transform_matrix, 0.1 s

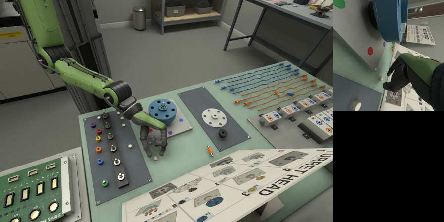R 566 -299 883, 46 -61 -64, 79 61 0, 11, tips 14 28 125, 15 66 126, 6 44 74, -10 40 66. Base. Camera 701 -514 1365, -30 60 -74, 87 49 5
matrix: -0.392 0.794 0.464 0.566 0.508 0.607 -0.611 -0.299 -0.767 -0.004 -0.642 0.883; gripper: 0.011; thumb: 0.014 0.028 0.125; index: 0.015 0.066 0.126; middle: 0.006 0.044 0.074; ring: -0.010 0.040 0.066
base: 0.000 0.000 0.000

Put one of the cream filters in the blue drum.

matrix: -0.392 0.795 0.463 0.566 0.510 0.607 -0.609 -0.299 -0.765 -0.003 -0.644 0.875; thumb: 0.015 0.028 0.125; index: 0.015 0.065 0.126; middle: 0.006 0.044 0.075; ring: -0.010 0.041 0.066
